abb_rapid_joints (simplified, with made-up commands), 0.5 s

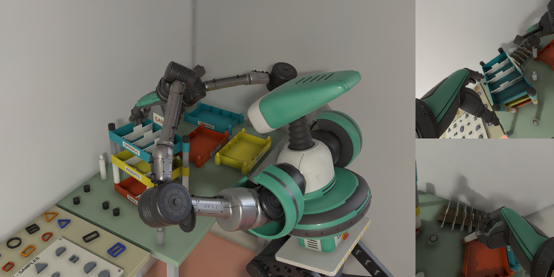R joints 130 23 -98 90 70 -83 81, 639 -35 154, 5 -1 -100, 97 -24 6, 13, tips 16 34 125, 24 63 125, 5 61 125, -10 43 57, -22 41 51. L joints 152 65 -83 112 98 -101 49, 459 236 336, 0 0 -100, -100 0 0, 96, tips 15 12 123, 21 -106 124, 4 -106 125, -13 -107 122, -28 -104 102. Torso joints 112. Base. Camera -305 1003 978, 51 -67 -53, -78 -62 3
T_ROB_R: MoveAbsJ [129.8,23.2,-98.1,89.9,70.1,-83.4,81.2], v10, fine, tool0;
T_ROB_R: g_MoveTo 12.7;
T_ROB_R: Set_thumb [16.2,34.3,125.2];
T_ROB_R: Set_index [24.3,63.5,125.4];
T_ROB_R: Set_middle [5.5,60.6,125.2];
T_ROB_R: Set_ring [-10.1,42.6,56.7];
T_ROB_R: Set_little [-21.7,41.1,51.4];
T_ROB_L: MoveAbsJ [151.9,64.5,-83.0,112.1,97.6,-100.9,48.6], v10, fine, tool0;
T_ROB_L: g_MoveTo 96.0;
T_ROB_L: Set_thumb [15.1,12.0,123.1];
T_ROB_L: Set_index [21.1,-105.7,124.2];
T_ROB_L: Set_middle [4.0,-106.2,125.3];
T_ROB_L: Set_ring [-12.5,-106.9,121.5];
T_ROB_L: Set_little [-28.1,-104.4,102.2];
Set_torso [111.5];
Set_base [0.0,0.0,0.0];

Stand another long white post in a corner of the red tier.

T_ROB_R: MoveAbsJ [129.4,26.4,-94.2,99.4,71.8,-77.3,71.2], v150, fine, tool0;
T_ROB_R: g_MoveTo 29.7;
T_ROB_R: Set_thumb [15.4,24.1,124.4];
T_ROB_R: Set_index [23.3,68.5,125.4];
T_ROB_R: Set_middle [6.5,68.6,125.2];
T_ROB_R: Set_ring [-10.0,40.7,64.6];
T_ROB_R: Set_little [-20.8,39.0,57.8];
T_ROB_L: MoveAbsJ [151.3,64.9,-83.4,112.7,97.3,-100.3,48.7], v10, fine, tool0;
Set_torso [114.9];
